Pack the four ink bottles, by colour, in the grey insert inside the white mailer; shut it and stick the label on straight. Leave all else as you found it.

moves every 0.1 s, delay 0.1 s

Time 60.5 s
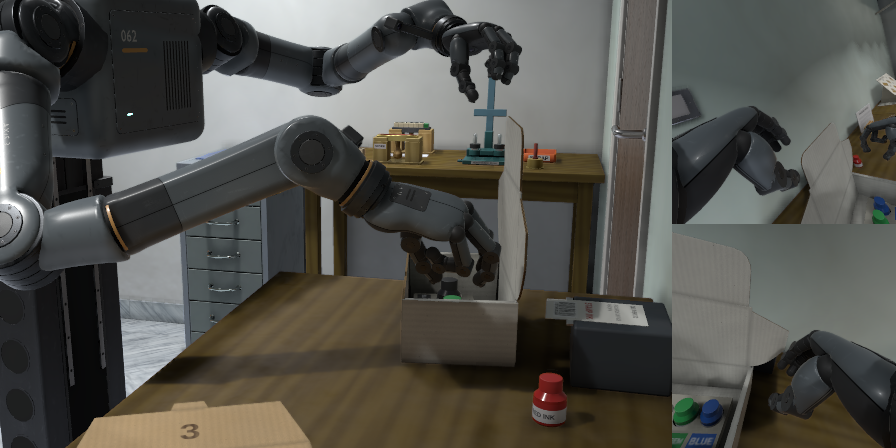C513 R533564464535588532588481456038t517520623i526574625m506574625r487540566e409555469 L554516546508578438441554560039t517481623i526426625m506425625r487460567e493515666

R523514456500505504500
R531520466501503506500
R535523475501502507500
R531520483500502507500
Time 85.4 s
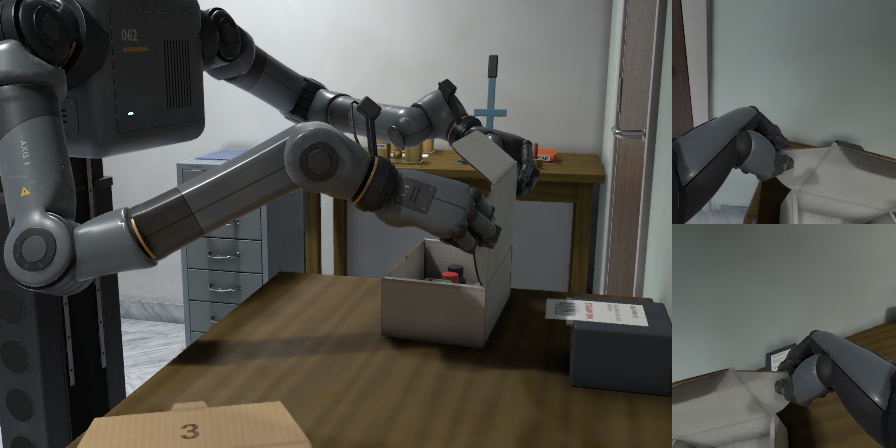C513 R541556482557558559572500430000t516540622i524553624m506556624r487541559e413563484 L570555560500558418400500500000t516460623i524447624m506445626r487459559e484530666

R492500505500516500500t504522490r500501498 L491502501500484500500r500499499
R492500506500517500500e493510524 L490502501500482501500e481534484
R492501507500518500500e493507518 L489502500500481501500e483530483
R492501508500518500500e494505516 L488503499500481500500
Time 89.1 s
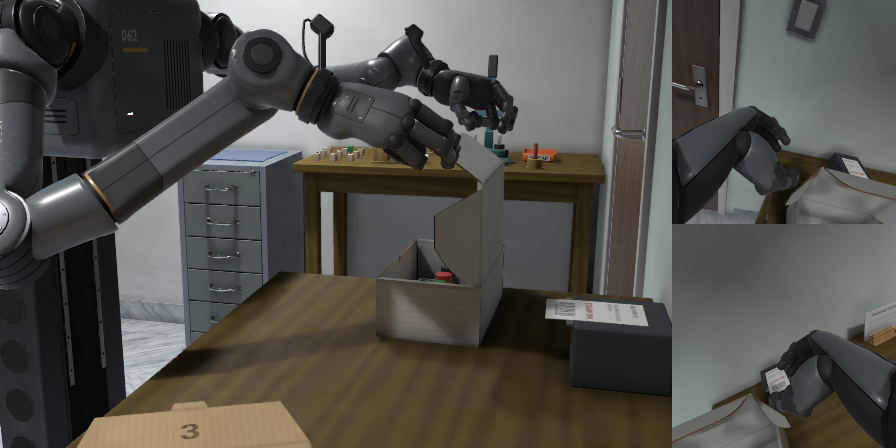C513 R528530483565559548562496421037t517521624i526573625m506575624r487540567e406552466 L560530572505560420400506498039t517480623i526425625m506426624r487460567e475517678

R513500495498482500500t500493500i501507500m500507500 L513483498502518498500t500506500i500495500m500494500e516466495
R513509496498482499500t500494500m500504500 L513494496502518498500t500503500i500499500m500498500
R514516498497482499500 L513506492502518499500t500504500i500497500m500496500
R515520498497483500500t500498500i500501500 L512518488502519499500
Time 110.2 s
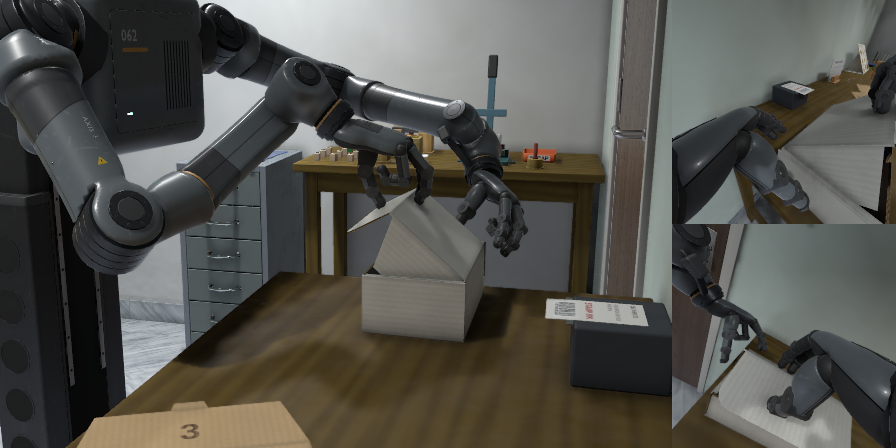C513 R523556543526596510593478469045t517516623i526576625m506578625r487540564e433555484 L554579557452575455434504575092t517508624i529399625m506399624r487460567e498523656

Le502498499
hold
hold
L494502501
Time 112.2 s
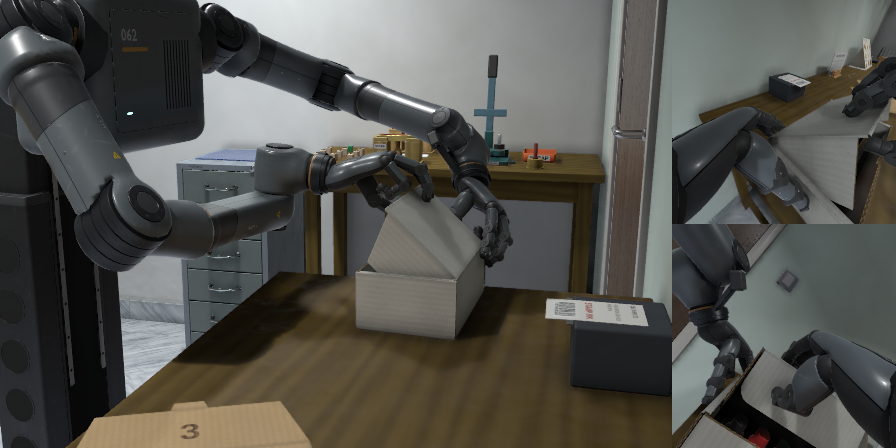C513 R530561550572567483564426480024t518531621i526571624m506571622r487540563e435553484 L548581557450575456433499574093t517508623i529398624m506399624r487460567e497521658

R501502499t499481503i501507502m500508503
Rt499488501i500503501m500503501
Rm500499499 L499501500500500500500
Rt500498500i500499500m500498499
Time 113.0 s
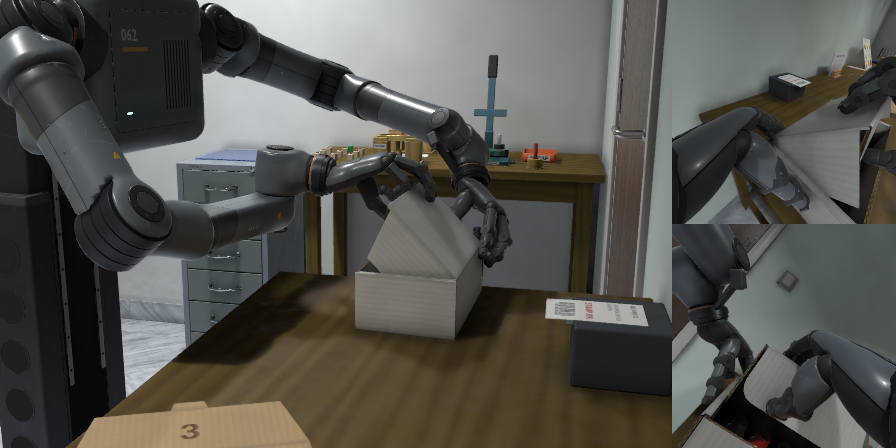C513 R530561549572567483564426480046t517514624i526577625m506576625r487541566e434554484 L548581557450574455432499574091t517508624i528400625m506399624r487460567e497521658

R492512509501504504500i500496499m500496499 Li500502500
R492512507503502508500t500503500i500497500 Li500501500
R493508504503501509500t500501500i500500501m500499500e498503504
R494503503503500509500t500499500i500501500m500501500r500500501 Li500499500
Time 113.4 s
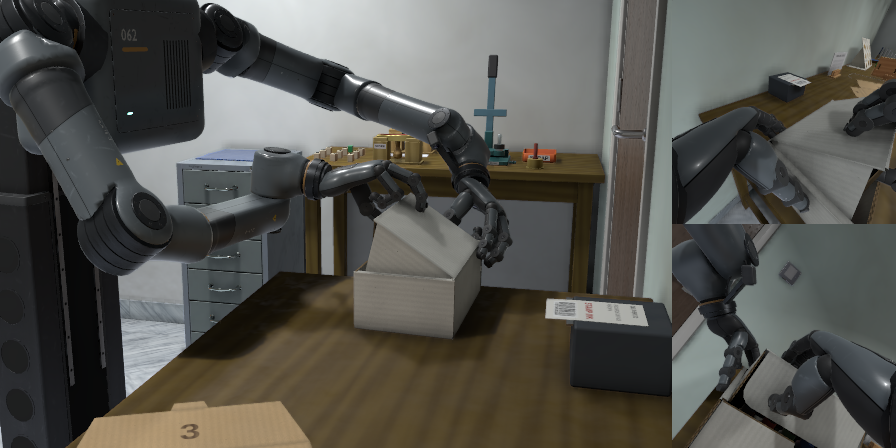C513 R526566552567572481567430475040t517519623i526575624m506575624r487540564e433557489 L548581557450574456433499574091t517509623i528402625m506399624r487460567e497521658

R495501503503500510500t500499500i500502500m500501500
R495501502504500510500t500501500i500499500m500499500 Lt501498500i500498500
R495501503504500509500t501500500i500499500m500499500 L500500500t501498501
R495502503503500509500t500497500i500502500m500501500 Li500499500
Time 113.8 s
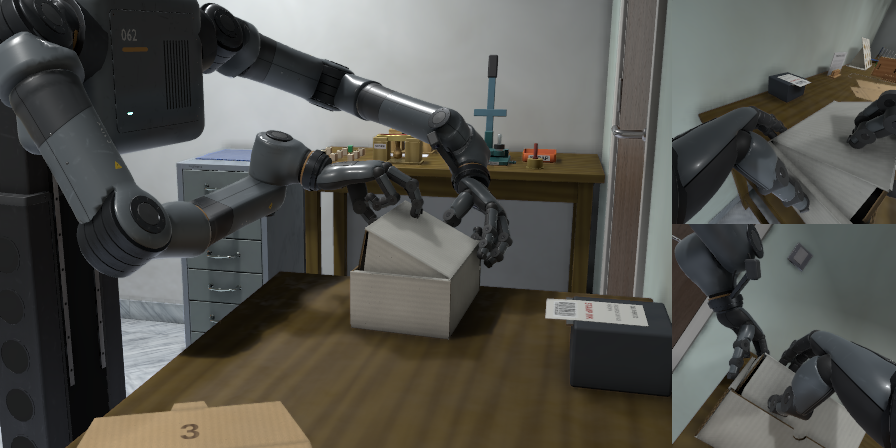C513 R524567554556581485576442471044t517517624i526578625m506578624r487540565e433558491 L548581557450574456433499574092t517508623i528400625m506399624r487460567e497521658

R493508503502500507500t500491500i501508500m500508500
R492514502502500505500t500497500i500503500m500503500r500500501
R492517502501500503500t500494500i501507500m500506500 Lt500498501
R494518502500500502500t500496500i501506500m500505500r500500501e496501498
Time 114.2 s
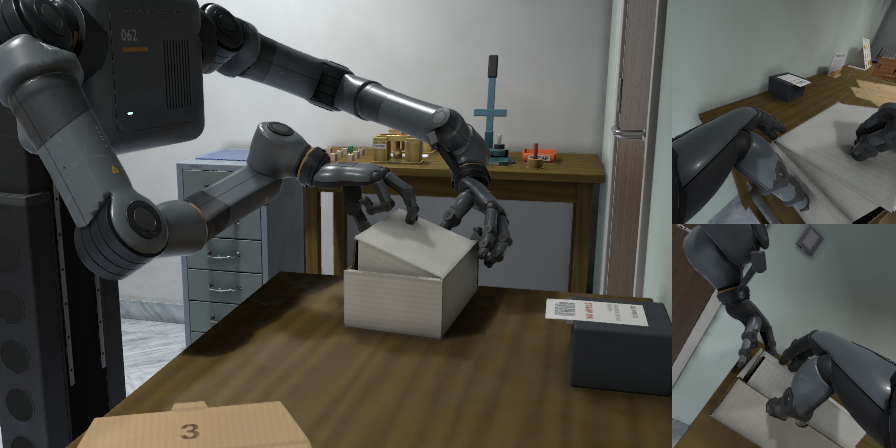C513 R521571555547587488582452469055t517512624i527583625m506584625r487540565e431559493 L548581557450574456433499574092t517508623i529399625m506399624r487460567e497521658

R496516501t500496500i500504500r500500501
R498513500i500499500
R499511500
R500509500t500499500m500498500
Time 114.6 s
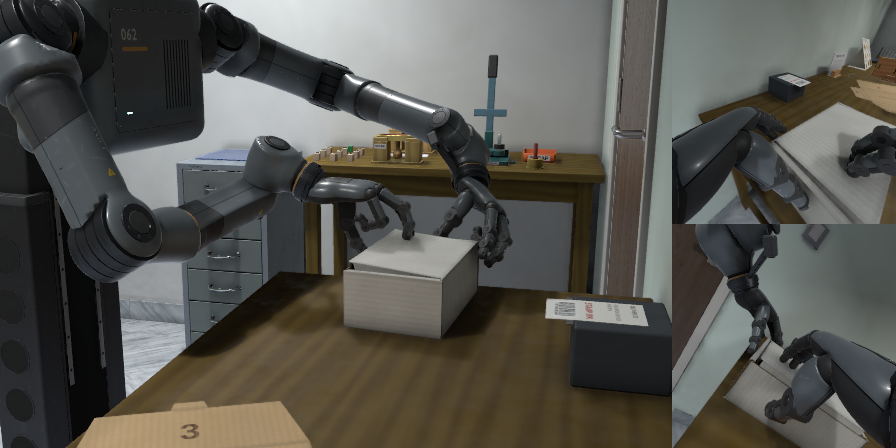C513 R518577556546588488583453469064t517508624i527588625m506590624r487540566e429560493 L548581557450575456433499574091t517507624i529399625m506399624r487460567e497521658

R500505500
Rm500497500 Lt501500500
Rm500496500
Rm500495500
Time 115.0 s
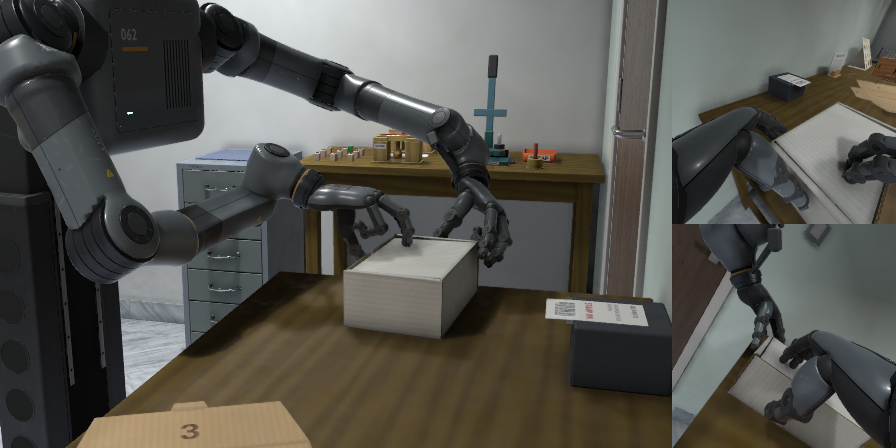C513 R518579556546588488583453469064t517508624i527586625m506590624r487540566e429560493 L548581557450574456433499574091t517506624i529399625m506399624r487460567e497521658

R500499500t500501500i500498500m500496500 L501499500
R500491500500500500500t500503500i500499500m500498500 L506492502
R501480499500500499500t501510500i500496500m500495500r500500498 L511482506t500501500
R503471496500500498500t501518498i499491499m500492499r500500497 L513472512
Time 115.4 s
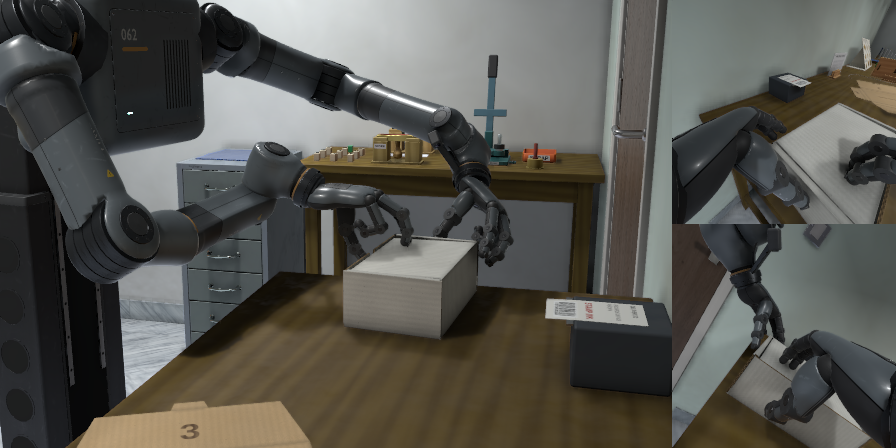C513 R518578556546588488583453469061t517508624i527585625m506587624r487540566e429560493 L549580557450574455433499574091t517507624i529399625m506399624r487460567e497521658

R504467492500499497500t501519498i499490500m500491499r500500497e508494492 L512466517t499499500m500501500
R509466481500499497500t499494500i500501500m500500501r500500502e506491484 L511460517499499498500i500501500
R514467471501498497500t499488501i500504500m500501501e502489478 L511459514498499496500t500498500i500503500m500503500
R517467464502498496500t499488501i500505500m500502501e499488474 L510466505498499494500t500497500i500501500
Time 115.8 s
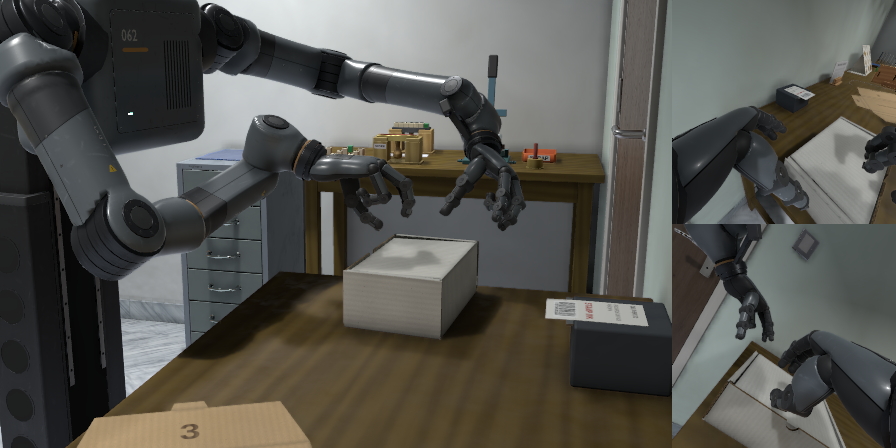C513 R521564551549586488581450470038t518524623i526577625m506580624r487540564e431558489 L555566563452575455432501573090t517506624i528400625m506400624r487460567e497514662

R518468462502498496500i500501500m500499500e498488473 L509474497498499492500t500490502i500504501m500506501r500500498
R519469461502498496500t500499500e496487473 L506481492498499492500t500496500i500504500m500504500r500500501
R520472459502497496500t500501500i500498500m500498500 L504485491498498491500t500497500i500502500m500502500r500499500
R521476457503496495500t501506500 L500487490498498491500t500491501i500505501m500505500r500499498
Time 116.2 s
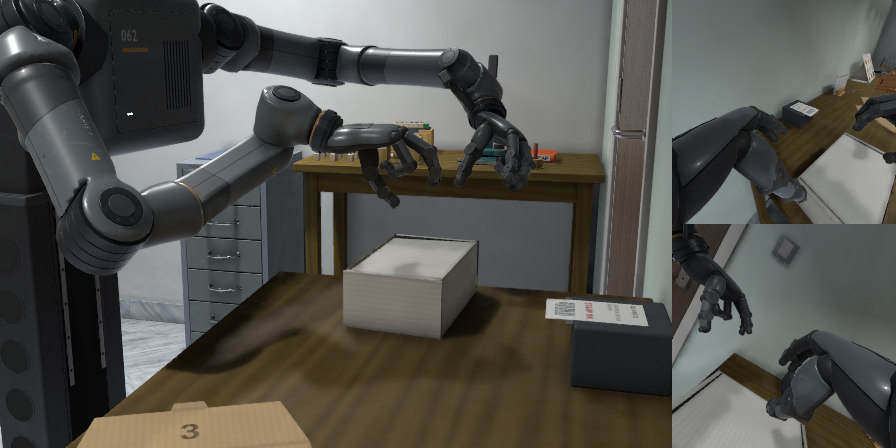C513 R528550535554584493579446471053t516512624i527582625m506581625r487541566e430552477 L559554563461578452431510572078t517499625i528404625m506405625r487460566e496510664

R520479456503495494500t500502500i500498500m500498500 L498489490497498491500t500500499i500502500r500500501
R521484454504495493500t500504500i500498500m500497500e482485473 L498490490497498491500t500501499m500505500r500501501
R522490452504494493500t501511499i500494500m500494499r500500498 L498490491498498491500t500501499i500502499m500505500
R522496451505493492500t500503500i500496500m500496500r500499500 L497490491498498491500t500498500i499507500m500504500
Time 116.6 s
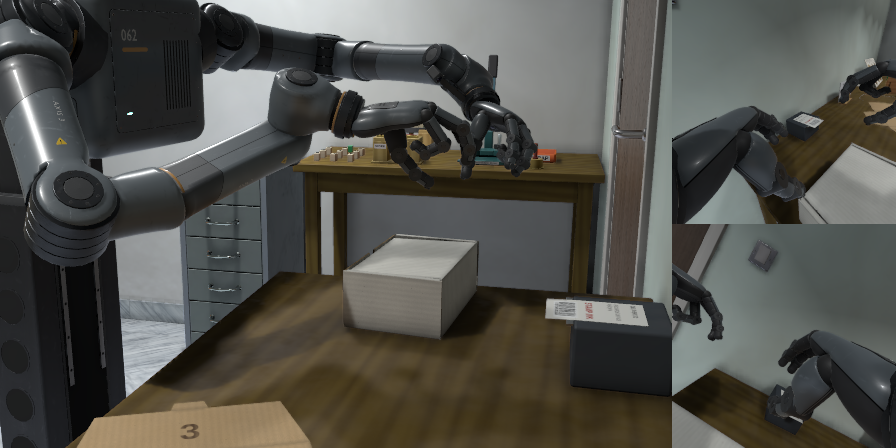C513 R538541516561579501577441475047t517516624i526579625m506579625r487541567e424546466 L559548559473581447432523569072t517497624i528408625m506410625r487460567e495507666

R522500451505493491500t500505500i500497500m500496500r500500499 L495491490498498491500t500497500i500505500m500505500
R522506452505493491500t499499500i500498500m500499500r500500501 L495491490498498491500t500497500i500503500m500504500e498491503
R521513454506492491500t500502500i500498500m500498500 L495491490497498491500t500495500i500502500m500505500e498490503
R519524459506492491500t501510498i500494499m500494499r500500499 L495492490497498491500t500492500i500503500m500504500
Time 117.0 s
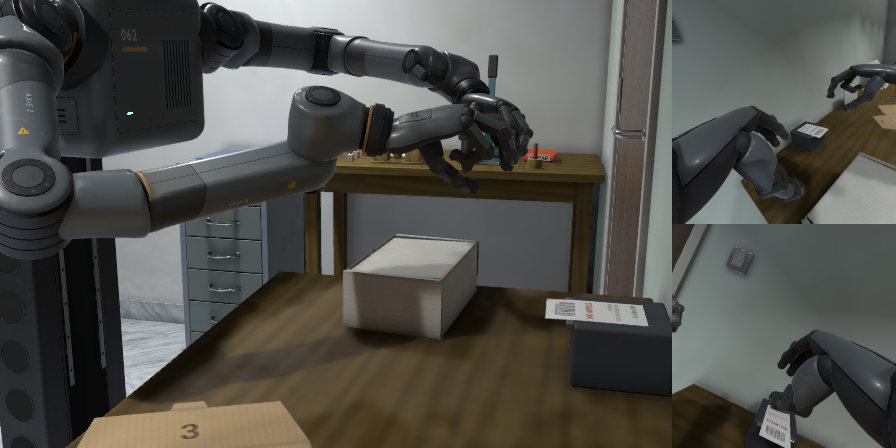C513 R547540494570571513571433478035t517522623i526575625m506574624r487540566e416543460 L558544554486582444434534567064t517495624i527413625m506416625r487460567e494504667

R516534466504493492500t500501500i500496500m500496500r500500501 L495492490498498491500t500495500i499506500m500505500
R510544477503495494500t500503500r500500501 L494492490498499492500i499508500m500504500
R505550488503497495500t499496501 L494492490497499492500t500497500i500504500m500505500
R502551495502498496500 L494493491497499491500i500505500
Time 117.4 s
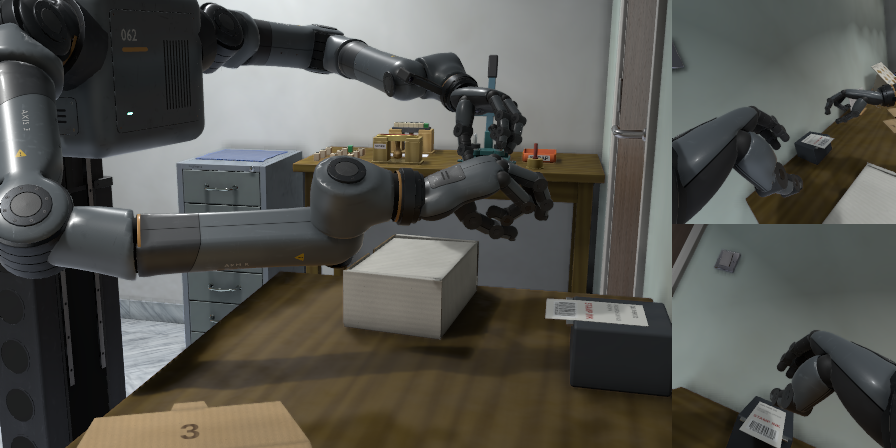C513 R554555479575562525566427481027t517526623i526570624m506570624r487540567e415552468 L556540550498581441437545563052t517488624i527420625m506422625r487460567e493504668

R500549498501498497500 L495494493498499492500t500496500i500504500
R500539499501498498500 L498496496499499496500t500496500
R500527499 Lt500496500
R500513499 Lt500494499i500504499m500503499r500500499
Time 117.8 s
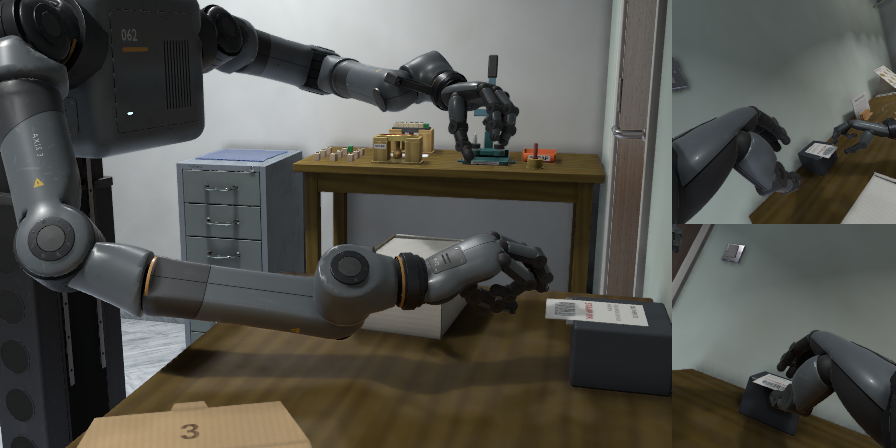C513 R554575478577557529563425482029t517524623i526570625m506570624r487540567e417560482 L554538547507579439441553561043t517484624i526425625m506425625r487460567e491514668

R500504500500500500500 Lt500498500i500500499m500501500r500499500
Lm500499500
Li500498500r500500501
Lm500499500
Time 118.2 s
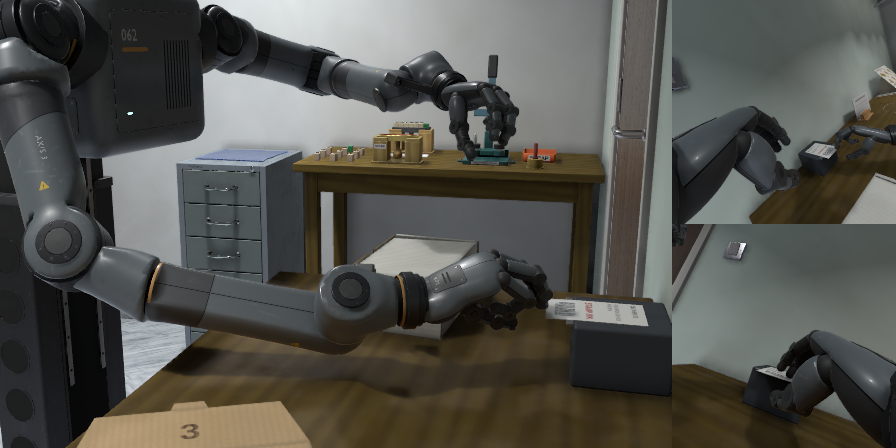C513 R554579478577557529563425482030t517524623i526570625m506570624r487540567e418561484 L554538547507578438441553561039t517481624i526425624m506425625r487459567e491514668

hold
R504500500t500502500i500499500m500499500
R512500501t501506499i500498499m500498499r500500497
R517501501t500501500i500499500m500499500r500500499
R517501501t500503500i500499500m500499500
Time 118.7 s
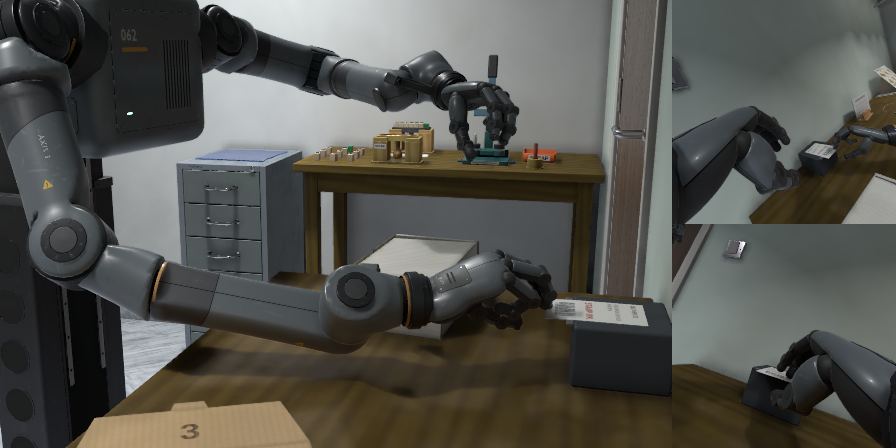C513 R557579478577557529563425482026t517526623i526569624m506569624r487540566e420560484 L554538547507578438441553561040t517481624i526425624m506425625r487460567e491514668

R515500501t500500501i500500501r500500502
R513499501t500503500i500496500m500496500r500500501
R509498500t500504500i500496500
R505495500i500495500m500496500
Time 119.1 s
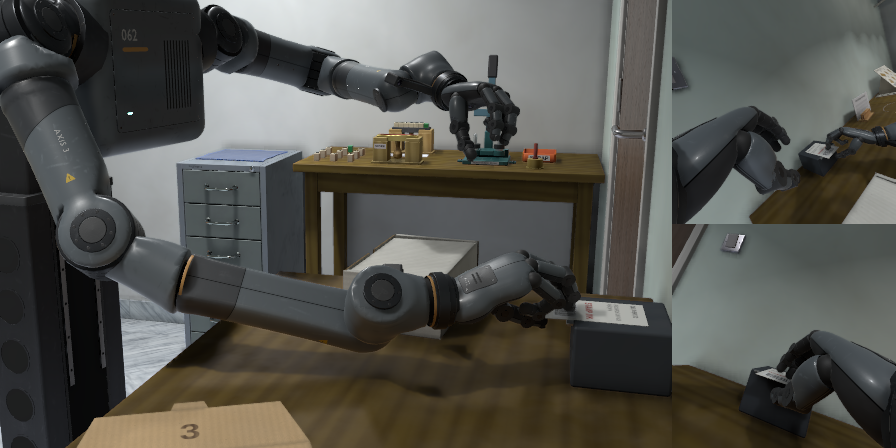C513 R564579478576557530563425482023t517528624i525568625m506567624r487540567e428558486 L554538547507578439441553561040t517481624i526425624m506425625r487460567e491514668

R502495500t500501500i500499500m500501500
Rt500504499i500498500m500498500r500500498
Rt500499500i500499500m500501500r500500501
Rt500503499i500498499m500498499r500500499
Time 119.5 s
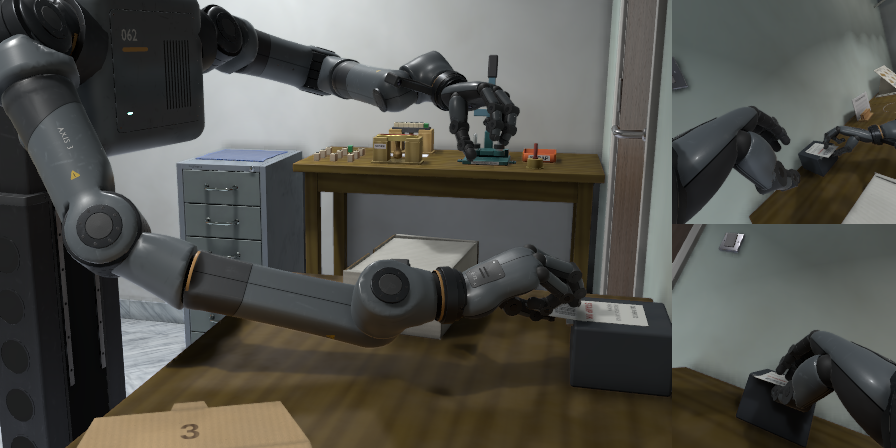C513 R565578478576557529563425482016t517532623i525564625m506565624r487540566e429557485 L554538547507578438441553561040t517481624i526425624m506425625r487460567e491514668

Rt500500501i500498500m500498500r500500501
Rt500503500i500496500m500496500
Rm500497501
Rt500504500i500496500m500496500
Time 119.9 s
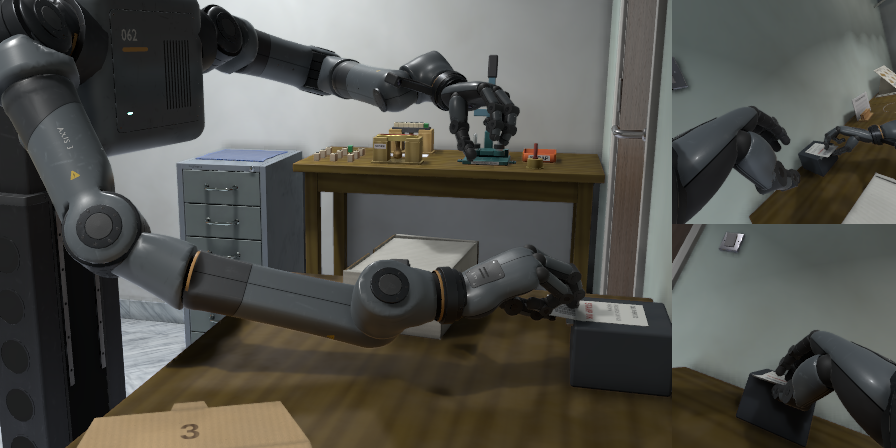C513 R565578478577557529563425482012t517533623i525561624m506562624r487540566e429557485 L554538547507578438441553561040t517481624i526425624m506425625r487460567e491514668

Ri500496500m500496500
Rt500503500i500496500m500495500
Rt500504500i500495500m500501500
R500500500t500499500i500495500m500501500
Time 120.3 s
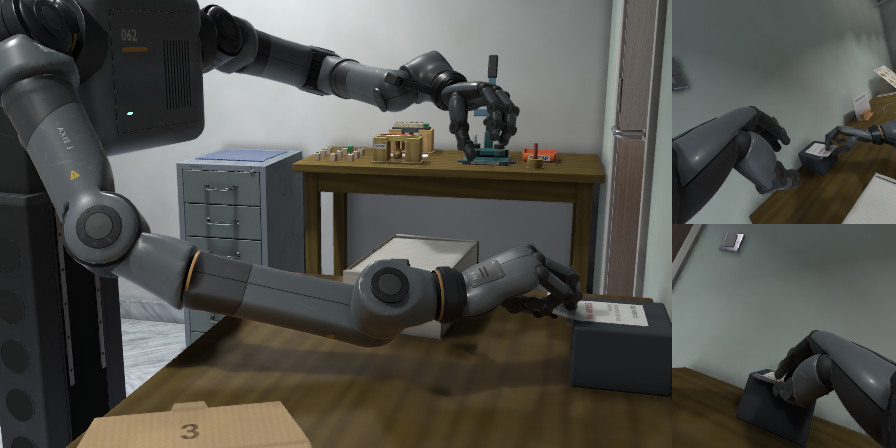C513 R565578478577557529563425482004t517537624i524556625m506558625r487540567e429557485 L554538547507578438441553561040t517481624i526425624m506425625r487460567e491514668

Rt500502499i500499499m500497498r500500499
Rt500505498m500495499r500500497
Rm500496499
Ri500499500m500496499r500500497
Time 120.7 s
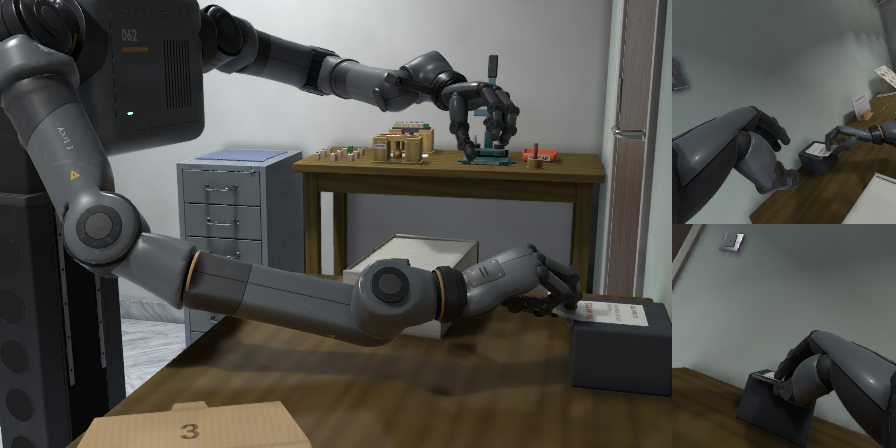C513 R565578478577557529563425482001t517538623i524554624m506558625r487540565e429557485 L554538547507578438441553561040t517481624i526425624m506425625r487460567e491514668

Ri500498499r500500497
Rr500500497
R500500500r500500497 L500500499500500499500t500499500i500502500m500502500
R501494500t501503499i500498500r500501498 L497502499501503497500
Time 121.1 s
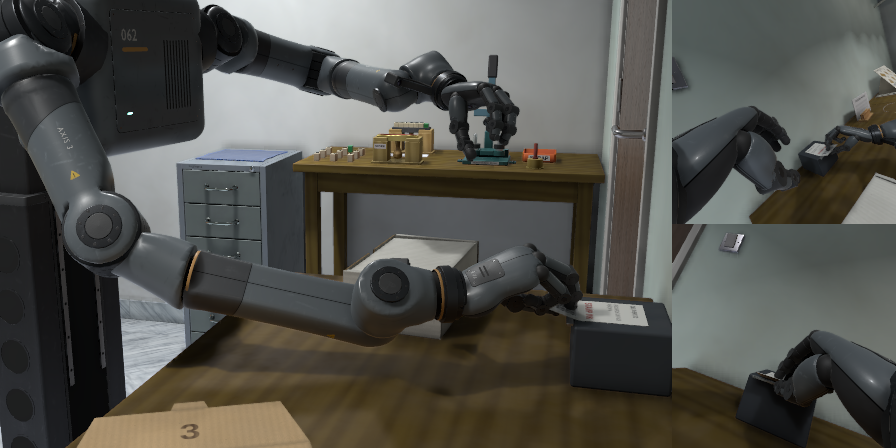C513 R565578478577557529563425482000t517539623i524554624m506558625r487540561e429557485 L554538547507578438441553561040t517481624i526425624m506425625r487460567e491514668

R502487499m500496498 L495505500502506496500t500497500m500503500
R502481499r500501499 L492512500502510493500t500496499m500501500r500500499
R502479499t501502500m500499500 L489519499503513491500t500489498i500504500m500504499r500500497
R502477500i500499499 L490523500503512491500t500497500m500504500r500500499
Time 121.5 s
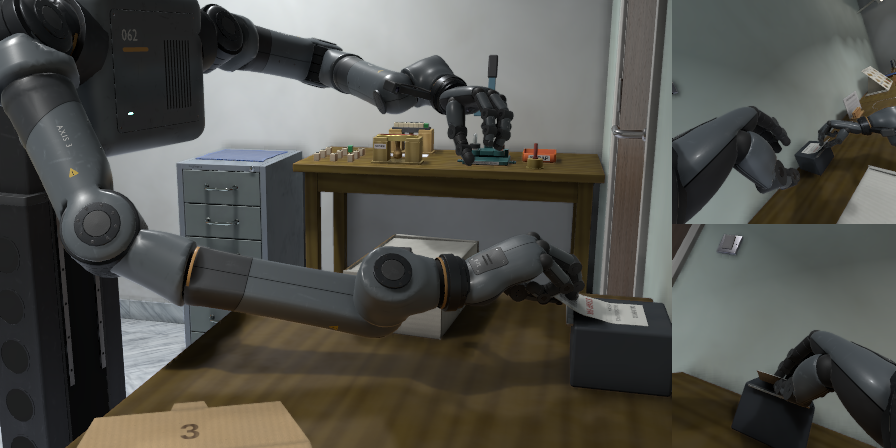C513 R566573478576557529563425481000t517539623i524553624m506555624r487541559e429556483 L552541546507579439451556567035t517479624i526427624m506428625r487460567e492509668

R502477499t500501500m500501501r500500501 L492523501503510492500t500501500i500499500m500501500r500500501
R499477503500500499500 L492525501503510493500t500495499i500503499m500503499r500499500
R491476512500500498500i500499500m500499500 L490530501504512492500t500498500i500503500m500503500r500500501
R487479517499501498500r500500501 L489530501504512492500
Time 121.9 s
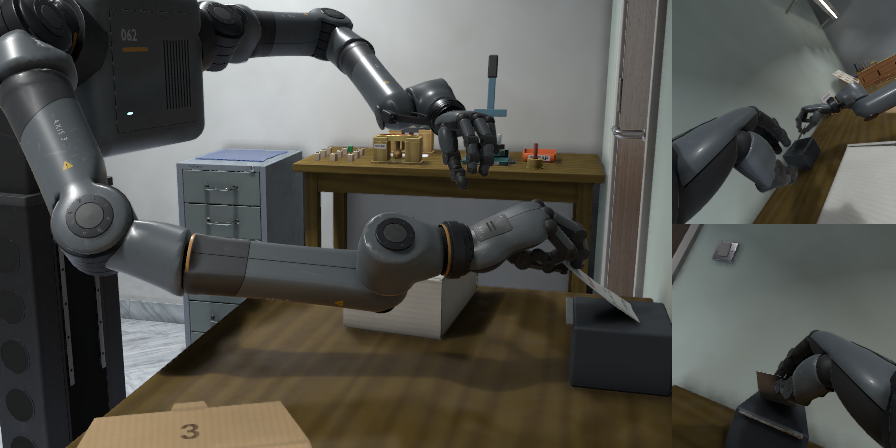C513 R567563478577557529563424481000t517540623i524553624m506556625r487542560e428554478 L548551546508580441470558576028t517474623i526429624m506431624r487459566e497495665

R492488511e492506504 L492518500502507496500i500502501
R497496504m500499499e500504506 Lt500493499i500503500m500503499r500500499
R500501500e502504507 L500501500t500501500i500500501m500500501
Re503504509 Lt500502501i500501500m500499501r500500501
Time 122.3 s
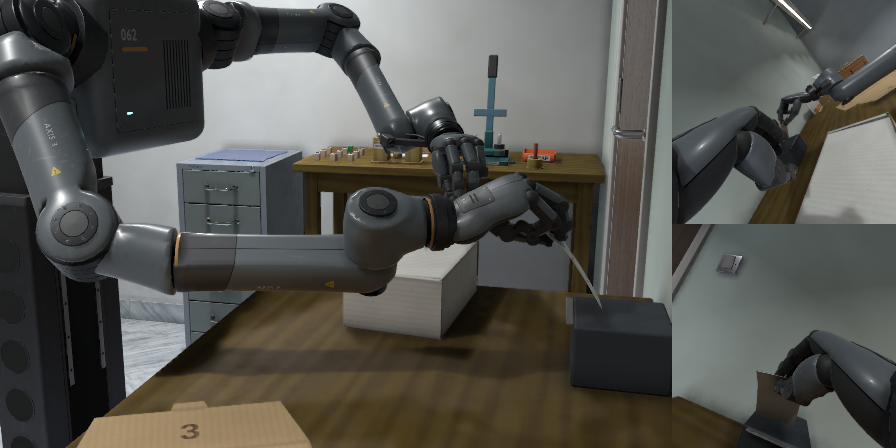C513 R563557483578556528561423482000t517539623i524554624m506555624r487542561e424556479 L545559547507582443484558580021t517471623i525433625m506434624r487460566e500494662

R500500500t500502500e503504510 Lr500500501
Re503505512
Re503505514
R500499500i500498500e504505516
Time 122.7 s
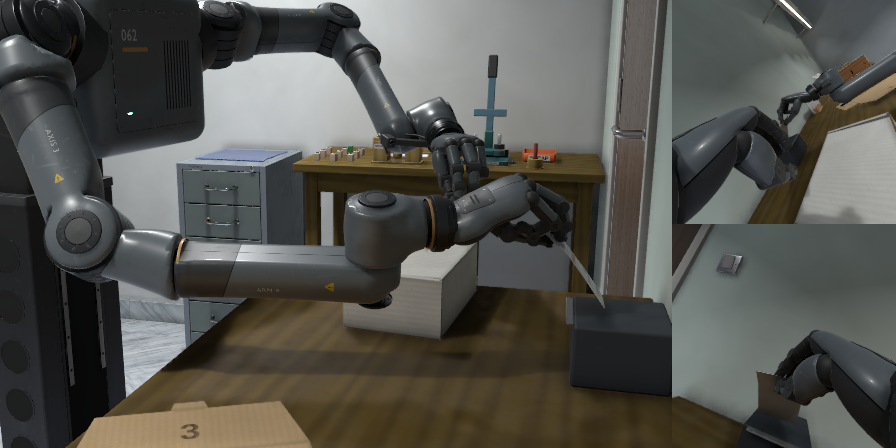C513 R563557483578556528561423481000t517539623i524554624m506555624r487542561e425558483 L545559547507582443483558580023t517473624i525434625m506433625r487460567e500494662

Rm500499500e505506519
R494497507500500499500t500503499e498509518 L499504500501501499500t500498500i500501500m500502500
R483491523499500497500i500498499e482512511 L496510500501504497500
R474485534498501496500m500498500e471512504 L495511500501505497500
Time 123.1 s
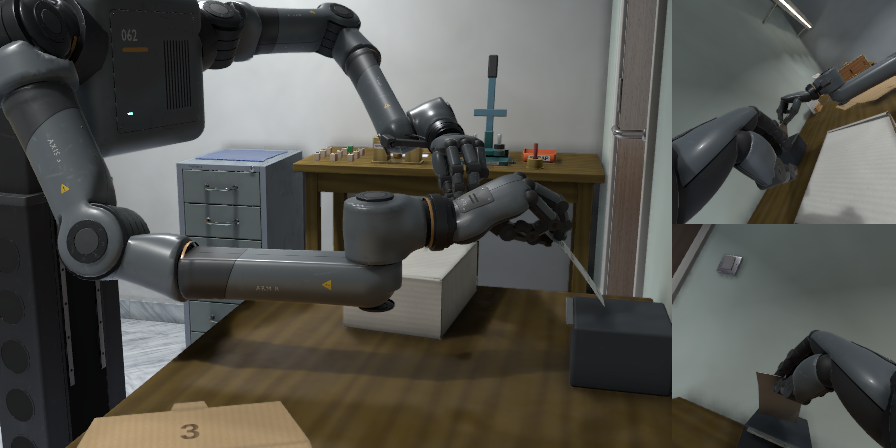C513 R562557484578555528561423481000t517539624i524553625m506555624r487542561e426561491 L545560547507582443484557581022t517473624i525434625m506434625r487460567e500494662

R470484538497502496500e469511501 L497506500
R470487539498501495500t501504498i500497499m500498499e470509501
R470491540498501495500t501505498r500500499e471508502
R471496539498501496500e473500485
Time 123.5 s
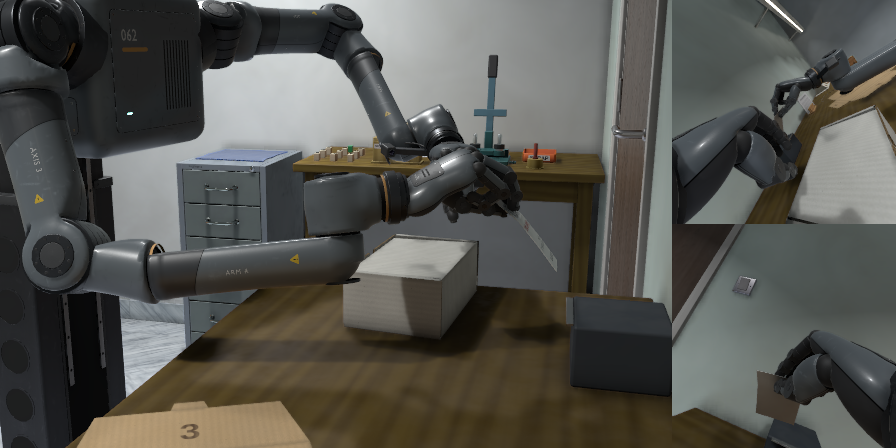C513 R551550500583551524555418483000t517539623i524553624m506554624r487542561e413566492 L544563547507582443489557582020t517471624i525435625m506435625r487460567e501495660

R471501539498501496500e476496479
R470506538498501496500r500500499
R470508538498501495500
R471511539498501495500
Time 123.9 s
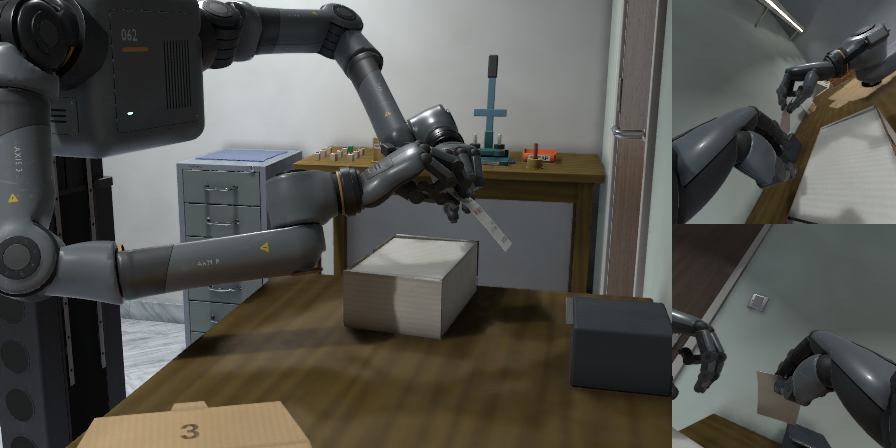C513 R538550517586546520549414485000t517539623i524553624m506554624r487542560e402566488 L544563547507582444489557582020t517471624i525435625m506435625r487460567e501495660

R473514537498501496500
R476513532499500496500m500499500
R481510524499500497500t500504499i500498499
R488507516
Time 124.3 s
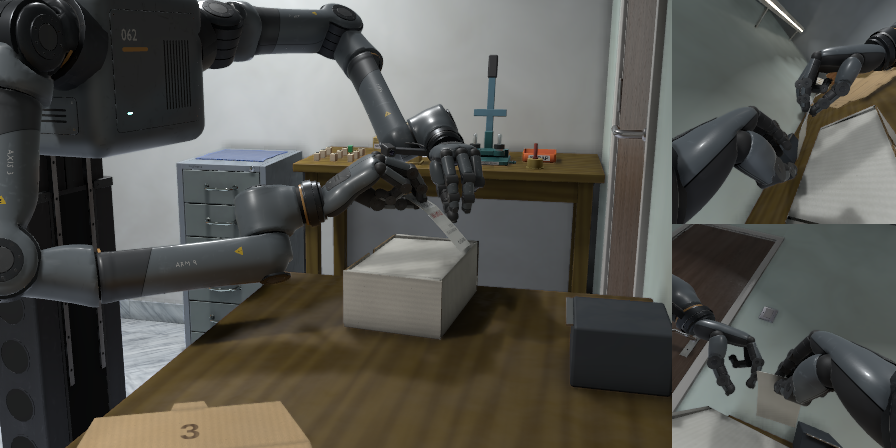C513 R526555533590541517543411486000t517539623i524553624m506554624r487542559e395566488 L544563547507582443489557582020t517471624i525435625m506435625r487460567e501495660

R495503508i500498500r500500501
hold
R500500500500500500500t501503499
Rr500500501
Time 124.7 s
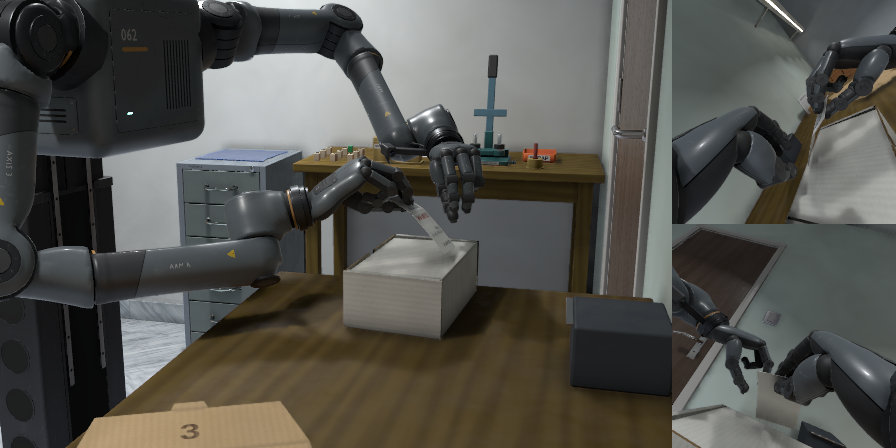C513 R523557537590540517542410487000t517540623i524553625m506554624r487542560e393567489 L544563547507582444489557582020t517471624i525435625m506435625r487460567e501495660

hold
R500501499501500499500
R499504499504501498500
R498508499507502498500
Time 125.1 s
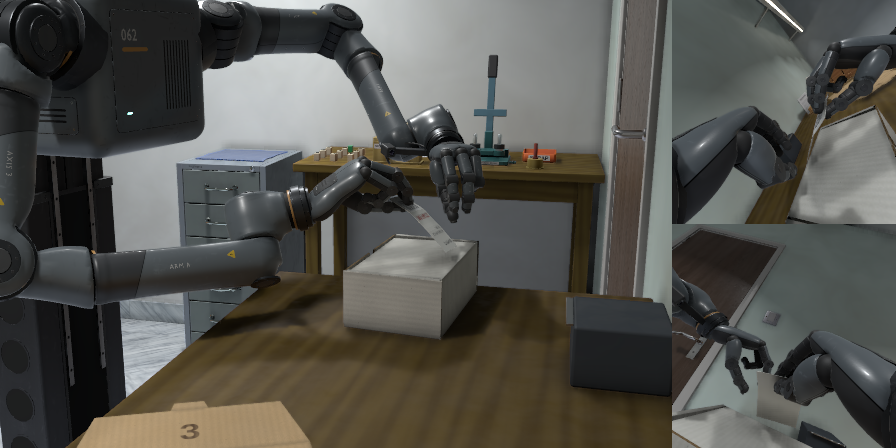C513 R523557537591539517541410486000t517539623i524553625m506554624r487542561e393567489 L544563547507582444489557582020t517471624i525435625m506435625r487460567e501495660

R497511499507501499500
R495513500505500501500 L498500497
R494514502503500504500 L495502489
R494515502503500506500 L492503481
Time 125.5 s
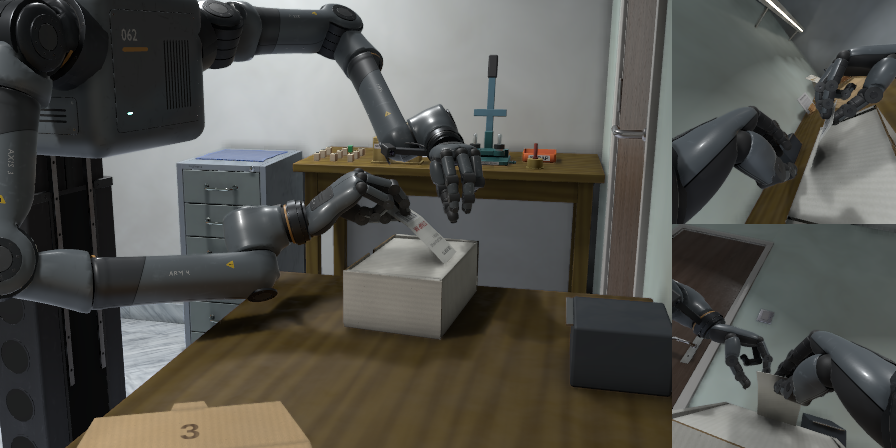C513 R522562537591536519540411477000t517539623i524553625m506554624r487542561e393566487 L544563546507582444489557582020t517471624i525435625m506435625r487460567e501495660

R494514502503499507500e489503510 L491504478
R495514501503499508500 L491505478
R497512501504499508500 L492506480500501499500
R498509501503499507500 L493507483
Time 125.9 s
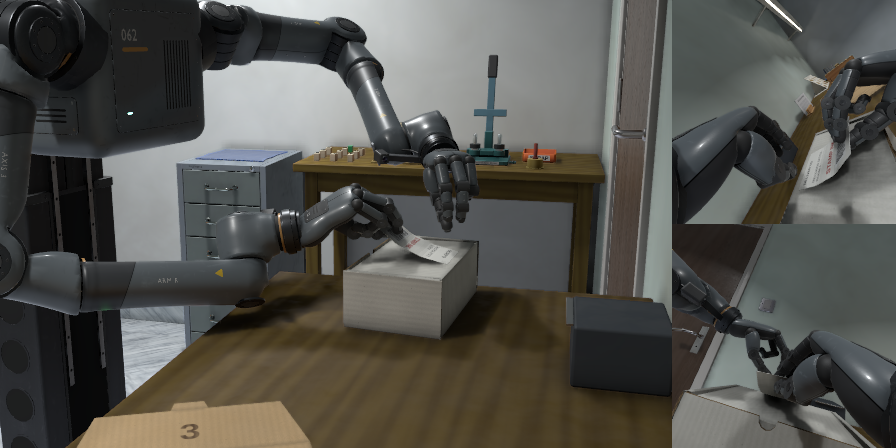C513 R519568538587544522549417474000t517539623i524553625m506554624r487542561e389567491 L540565537507582444489557582020t517471624i525435625m506435625r487460567e503502658

L494508484500500500500
R499500500 L495508488
L498504494
hold
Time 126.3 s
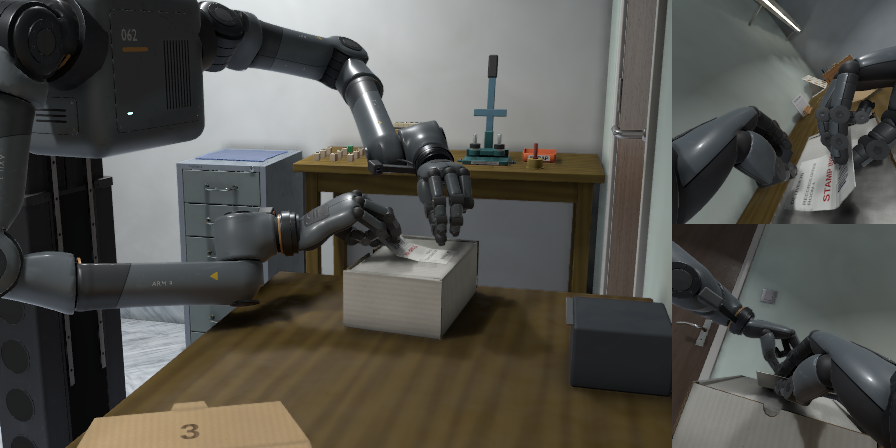C513 R519571538584549524554421472000t517539623i524553625m506554624r487542561e387568494 L537568531506582444490557582020t517471624i525435625m506435625r487460567e503511655

hold
L499505500
R500500500 L499509500
L500509500
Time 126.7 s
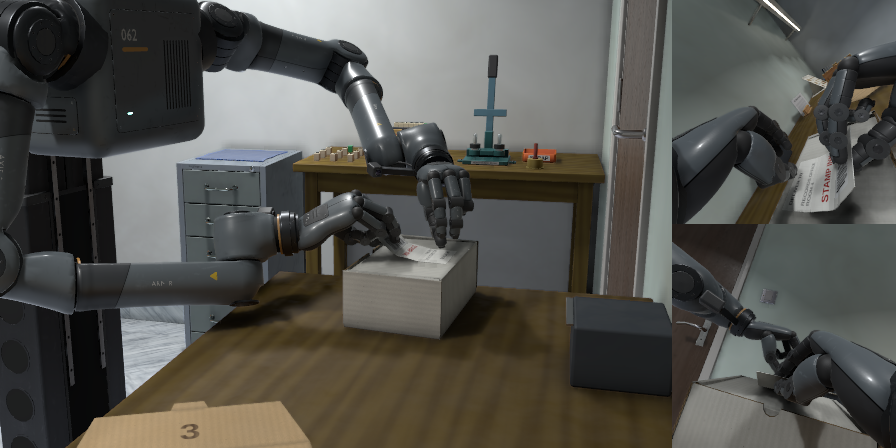C513 R519571538584549524554421472000t517539623i524553625m506554624r487542561e387568493 L537569530507582444490557582020t517471624i525435625m506435625r487460567e503513655

L500507500
L500507500
Rt500503499 L500507500t500501500
R500499500t500501500i500499500m500499500 L500506500
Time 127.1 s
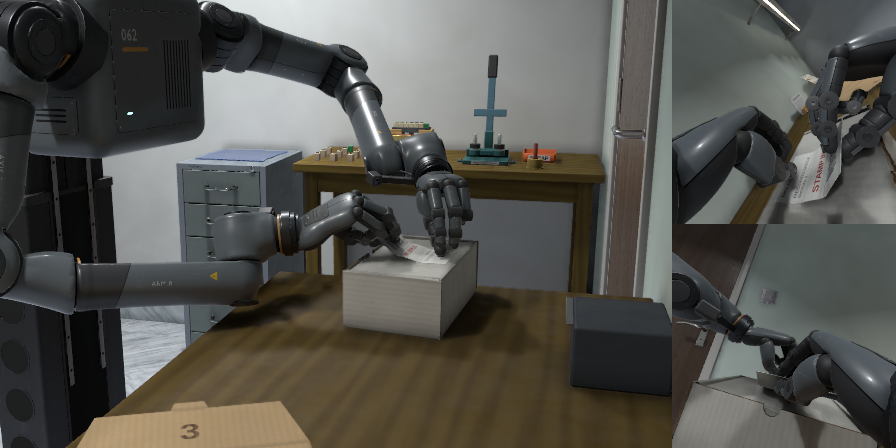C513 R519571538584549524554421472000t517539623i524553625m506554624r487542561e387568493 L537572530507582443490557581018t517469624i525435625m506435625r487460567e503514654

R500498500t500499500i500501500m500501500 Lt499505501
R500498500i500502500 Lt499506501
R500498500t501498500i500503500m500502500 Lt499507501
R500498500t501497500i500503500m500503500 Lt499508501
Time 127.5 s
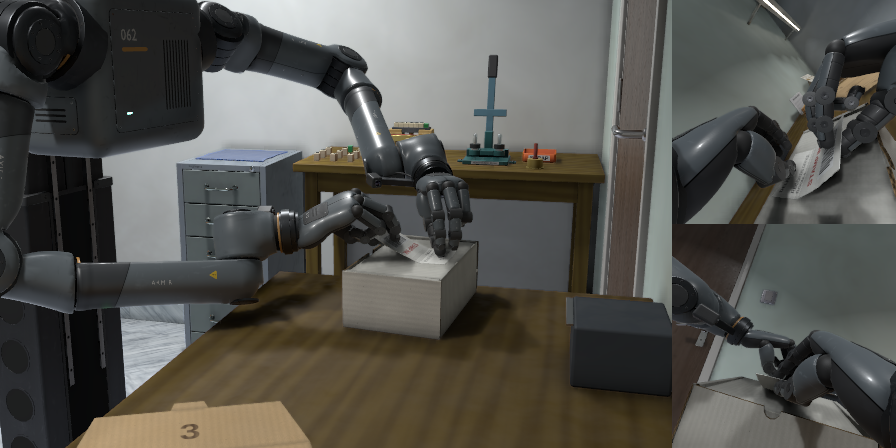C513 R518570539584549524554421472000t516538623i524553625m506555625r487542561e387568494 L537573530507582443490557581015t517467623i525435625m506435625r487460567e503515654

R500498500t501494500i501507500m500506500r500500501 Lt499509502
R500498500t501494500r500499503 Lt498510502
Rt501494500r500499504 Lt498510502
Rr500499504 Lt498511502
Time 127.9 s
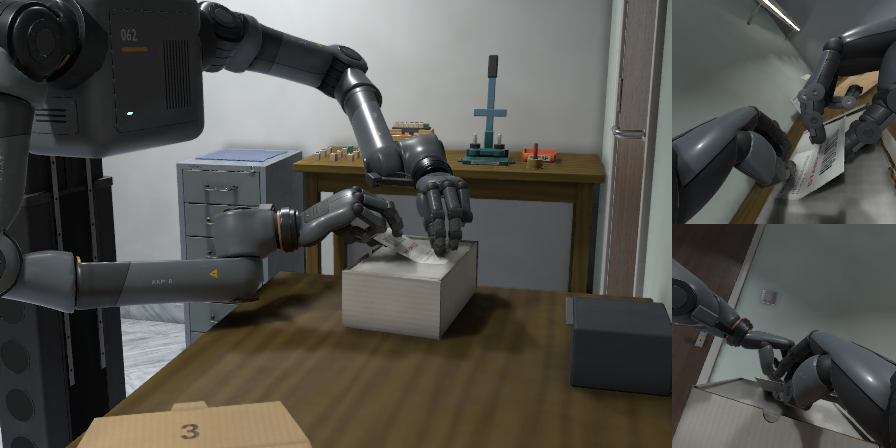C513 R519570538584549524554421472012t516532624i525560625m506560625r487541562e386568494 L537572530507582443490557581016t518468623i525435625m506435625r487460567e503515654

Lt498511502
Rr500500502 Lt498512502
Lt497512502
Rt502501500 L501507501t497513502
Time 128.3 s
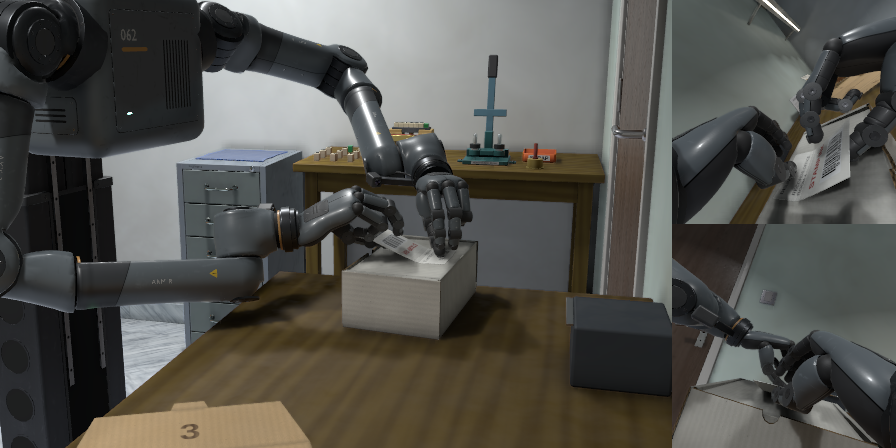C513 R519569538584549524554421472016t516529624i525561625m506561625r487540566e386568494 L537572530507582443490557581017t518469623i525435625m506435625r487460567e503515654

L501508501
R496499502 L501509501t497514502
R493498503t502501500
R491497504 Lt496515502
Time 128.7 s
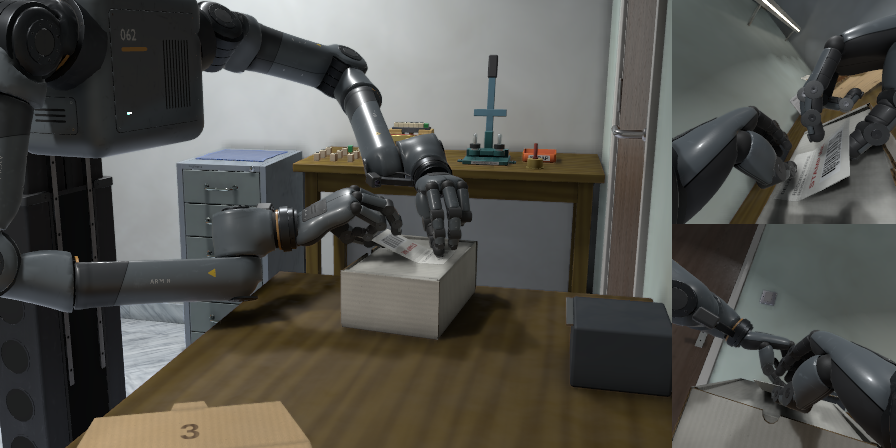C513 R518569539584549523554421472016t516529624i525561625m506561625r487540567e386568495 L536572530506582443490557581017t519469623i525435625m506435625r487460567e503515654

R491496504t502502500
R494497503 Lt494516502
Lt494517502
Rt499501500
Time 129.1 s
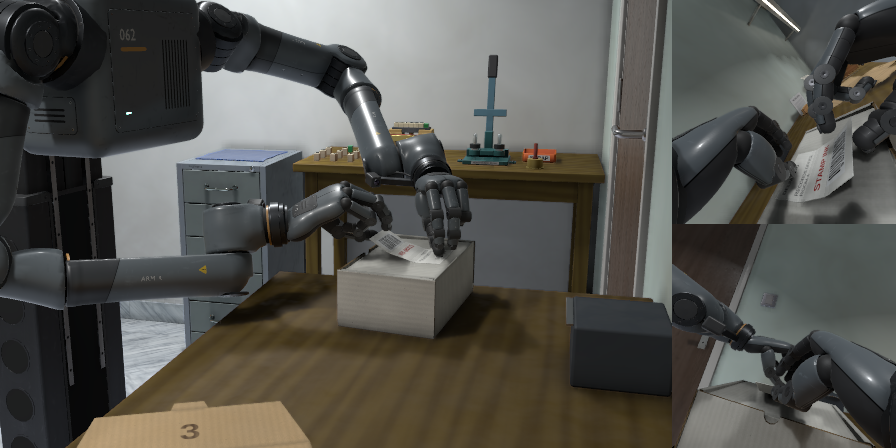C513 R514568540584549524554421472014t518531624i525561625m506561625r487540567e383568495 L536572530507582443490557581017t517469623i525435625m506435625r487460567e503515654

Rt499501500 Lt495518502
L502509501
Lt496519502
R502501499
